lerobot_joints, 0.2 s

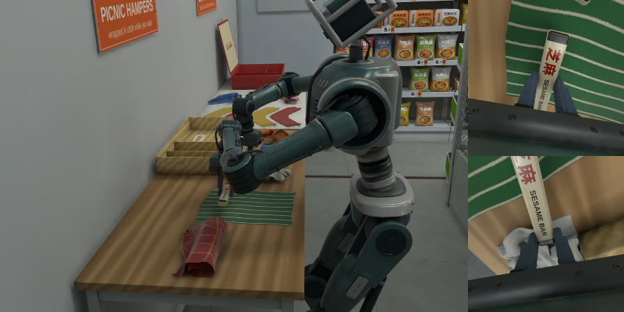R joints 68 57 -82 119 75 -87 -13, 380 -219 77, -1 1 -100, 97 -26 -1, 25. L joints 64 16 -80 99 60 -95 -12, 420 5 63, 11 0 -99, -99 2 -11, 25. Torso joints 418. Base. Camera 175 1444 706, 14 -93 -34, -99 -13 -4
{"right_j1.pos": 68.0, "right_j2.pos": 56.5, "right_j3.pos": -81.6, "right_j4.pos": 119.3, "right_j5.pos": 75.1, "right_j6.pos": -86.9, "right_j7.pos": -12.8, "right_grip.pos": 23, "left_j1.pos": 64.2, "left_j2.pos": 16.2, "left_j3.pos": -79.7, "left_j4.pos": 99.4, "left_j5.pos": 59.6, "left_j6.pos": -94.9, "left_j7.pos": -12.0, "left_grip.pos": 23, "t1.pos": 418.4, "forward.pos": 0.0, "left.pos": 0.0, "turn_left.pos": 0.0}

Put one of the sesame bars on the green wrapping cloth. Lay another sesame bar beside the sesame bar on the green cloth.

{"right_j1.pos": 70.0, "right_j2.pos": 58.6, "right_j3.pos": -84.3, "right_j4.pos": 122.1, "right_j5.pos": 75.6, "right_j6.pos": -85.2, "right_j7.pos": -18.5, "right_grip.pos": 21, "left_j1.pos": 62.4, "left_j2.pos": 15.0, "left_j3.pos": -81.1, "left_j4.pos": 103.7, "left_j5.pos": 58.1, "left_j6.pos": -96.4, "left_j7.pos": -6.8, "left_grip.pos": 21, "t1.pos": 416.9, "forward.pos": -0.1, "left.pos": 0.2, "turn_left.pos": 0.0}
